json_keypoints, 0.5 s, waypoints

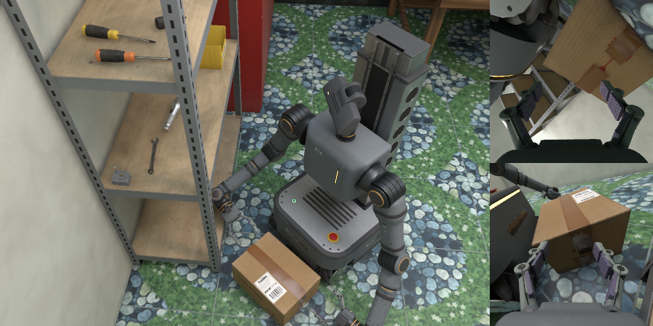R 374 -156 145, 3 96 -27, 95 -11 -30, 80. L 323 237 133, 11 -99 2, 79 7 -61, 99. Camera 940 591 1812, -38 -50 -78, -78 63 -2
{"right": {"points": [371.2, -271.7, 177.6, 327.1, -150.8, 159.7, 421.6, -161.9, 129.8]}, "left": {"points": [310.1, 355.9, 129.5, 370.8, 241.1, 96.4, 276.2, 232.2, 168.6]}}

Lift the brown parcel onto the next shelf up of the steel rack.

{"right": {"points": [417.6, -278.2, 180.2, 404.7, -164.5, 142.7, 425.3, -164.0, 142.9]}, "left": {"points": [290.9, 352.8, 125.7, 326.9, 237.0, 118.4, 305.8, 234.9, 151.1]}}
